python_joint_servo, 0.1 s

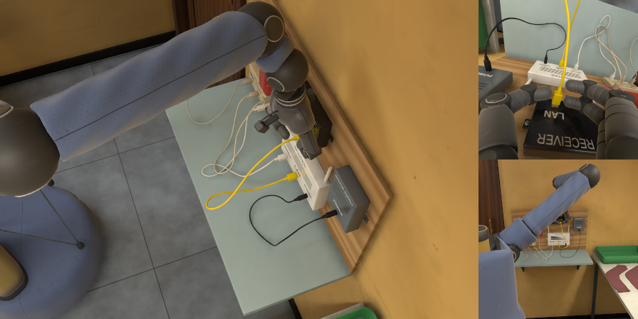R joints 18 128 -25 98 -69 32 24, 485 -852 272, 18 -6 -98, 34 94 1, 20, tips 0 -22 159, 15 21 161, -15 20 160. Torso joints 567. Base. Camera -102 -1177 1238, 41 34 -85, 64 -77 0
arm.servo_j([0.308, 2.238, -0.428, 1.717, -1.200, 0.552, 0.416])
arm.gripper.move(0.020)
arm.move_thumb(0.000, -0.022, 0.159)
arm.move_index(0.015, 0.021, 0.161)
arm.move_middle(-0.015, 0.020, 0.160)
torso.move(0.567)
base.move(0.000, 0.000, 0.000)

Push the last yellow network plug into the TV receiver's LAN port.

arm.servo_j([0.317, 2.241, -0.431, 1.734, -1.211, 0.538, 0.462])
arm.gripper.move(0.021)
arm.move_index(0.015, 0.021, 0.160)
